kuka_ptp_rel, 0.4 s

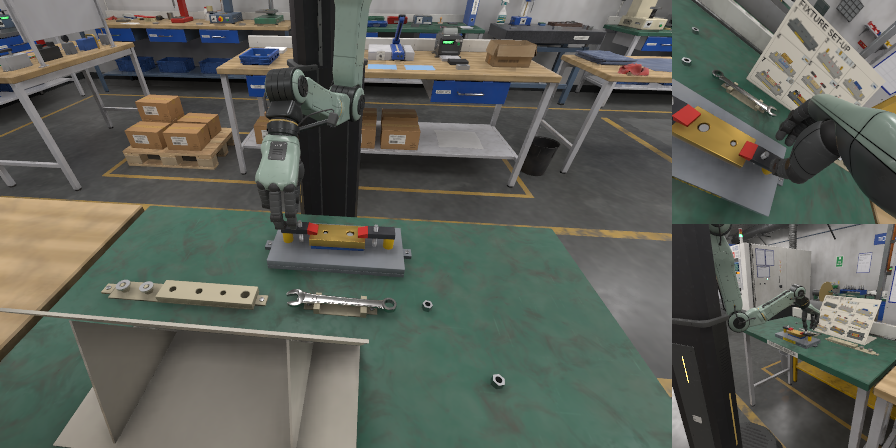R joints 46 1 117 10 -81 -15, 451 -309 958, 2 -1 -100, 87 -50 2, 34, tips 19 28 149, 31 81 150, 8 82 150, -13 50 69. Torso joints 754. Base. Camera 990 -427 1367, -72 30 -62, 38 92 0

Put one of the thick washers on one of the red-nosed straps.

PTP_REL {A1 6.73, A2 8.16, A3 -10.81, A4 1.93, A5 1.82, A6 -3.29}
GRIP(41.9)
SET_ring({ring_x 0.1, ring_y -0.9, ring_z 5.8})
